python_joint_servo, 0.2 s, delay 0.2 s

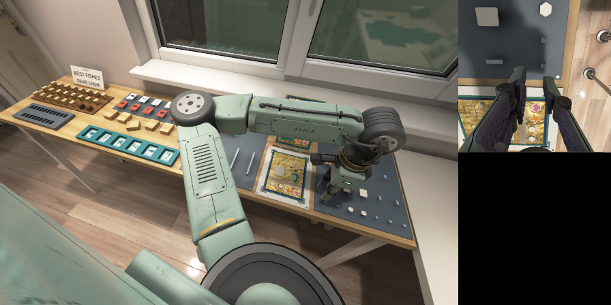R joints -50 93 82 129 -96 -94 2, 588 -90 56, 3 1 -100, -99 -15 -3, 21. Torso joints 579. Base. Camera 224 36 549, 56 30 -77, 46 -89 0
arm.servo_j([-0.879, 1.631, 1.424, 2.259, -1.680, -1.648, 0.033])
arm.gripper.move(0.021)
torso.move(0.579)
base.move(0.000, 0.000, 0.000)

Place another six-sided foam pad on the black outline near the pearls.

arm.servo_j([-0.668, 1.628, 1.462, 2.164, -1.681, -1.627, -0.082])
